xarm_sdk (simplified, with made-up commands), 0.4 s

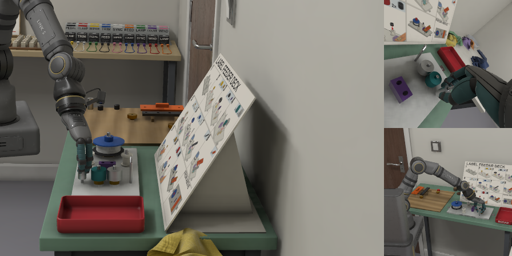R 213 -477 49, 0 0 -100, 0 -100 0, 10, tips 12 28 104, 20 50 106, 5 51 105. Base. Camera -42 -1750 541, 35 89 -29, 93 -35 5
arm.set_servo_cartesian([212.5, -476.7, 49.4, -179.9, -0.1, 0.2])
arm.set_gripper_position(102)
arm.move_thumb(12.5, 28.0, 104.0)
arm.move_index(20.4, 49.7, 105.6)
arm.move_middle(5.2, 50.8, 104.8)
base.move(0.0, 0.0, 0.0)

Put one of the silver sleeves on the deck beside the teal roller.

arm.set_servo_cartesian([212.1, -476.7, 38.4, -180.0, -0.1, 0.2])
arm.set_gripper_position(0)
arm.move_thumb(13.3, 37.5, 101.0)
arm.move_index(19.1, 43.9, 103.7)
arm.move_middle(5.0, 46.7, 103.1)
base.move(0.0, 0.1, 0.0)
